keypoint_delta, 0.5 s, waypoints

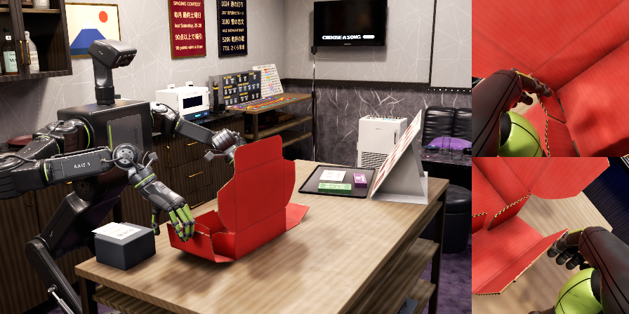R -175 489 1161, -1 100 -1, 95 0 -31, 72, tips 15 4 125, 21 92 125, 4 90 125, -13 90 122, -27 91 109. L 43 520 1439, 9 100 -4, -79 9 61, 96, tips 14 32 110, 21 -99 126, 4 -116 119, -12 -104 122, -28 -102 103. Base. Camera 592, -1 25 97, 100 3 0

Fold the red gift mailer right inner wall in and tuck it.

R521475523508507471528493537t500498500i501503500m500502500r500503500l500503499 L503507498495496503489505509t501500500i500501500m500504502r500500500l500500500 B500500500
